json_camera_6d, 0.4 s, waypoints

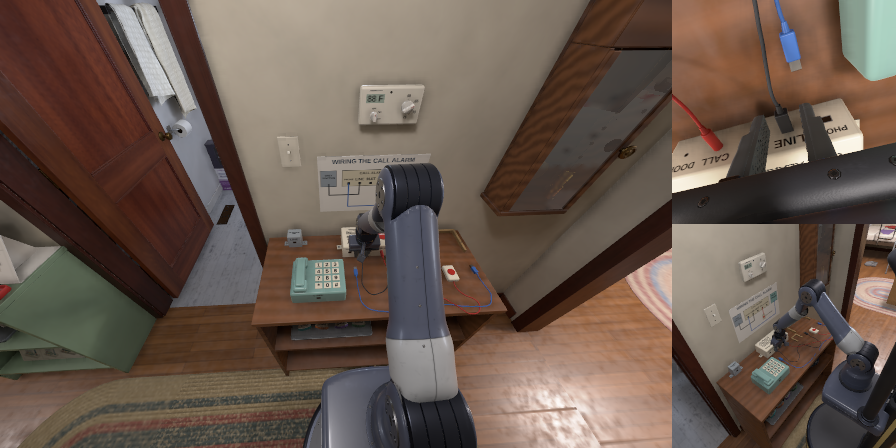R 102 122 905, -1 55 83, -100 4 -4, 32. Base. Head -3 44. Camera 788, 0 -72 -69
{"arm": {"position": [0.102, 0.122, 0.905], "rotation": [0.056, 0.833, -0.550, -0.998, 0.040, -0.042], "gripper": 0.032}, "base": [0.000, 0.000, 0.000], "head": [-0.051, 0.766]}

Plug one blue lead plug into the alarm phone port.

{"arm": {"position": [0.082, 0.147, 0.867], "rotation": [0.088, 0.824, -0.560, -0.996, 0.062, -0.064], "gripper": 0.032}, "base": [0.000, 0.000, 0.000], "head": [-0.051, 0.766]}
